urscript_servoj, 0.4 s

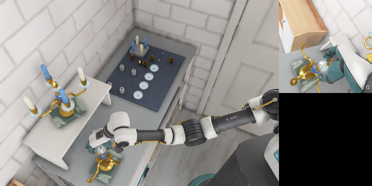R joints 54 9 56 5 -73 0, 688 -319 223, 0 0 -100, 100 -9 0, 52, tips 15 13 124, 24 81 125, 6 80 125, -10 40 65, -21 39 59. Torso joints 458. Base. Camera 626 144 1272, -15 -56 -82, -96 27 -1
servoj([0.9473, 0.1487, 0.9739, 0.0862, -1.2782, 0.0043])
rq_move(116)
set_thumb([0.015, 0.013, 0.124])
set_index([0.024, 0.081, 0.125])
set_middle([0.006, 0.080, 0.125])
set_ring([-0.010, 0.040, 0.065])
set_little([-0.021, 0.039, 0.059])
set_torso([0.458])
set_base([0.000, 0.000, 0.0000])

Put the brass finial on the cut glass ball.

servoj([1.0148, 0.1645, 1.0616, 0.1070, -1.4378, -0.0133])
set_middle([0.006, 0.081, 0.125])
set_ring([-0.010, 0.040, 0.066])
set_little([-0.021, 0.039, 0.060])
set_base([0.000, 0.000, 0.0001])
